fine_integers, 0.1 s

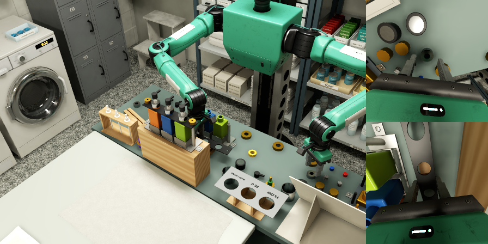R 630 50 61, 0 1 -100, 100 8 0, 43. L 498 521 48, 1 0 -100, -50 -87 0, 52. Base. Camera 1535 810 1162, -56 -52 -65, -64 77 -7
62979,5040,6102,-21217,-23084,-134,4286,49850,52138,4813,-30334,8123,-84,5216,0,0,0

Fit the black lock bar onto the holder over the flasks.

62892,5029,11792,-21205,-23083,-124,3595,49827,52134,4829,-30333,8122,-87,5216,2,-2,-1
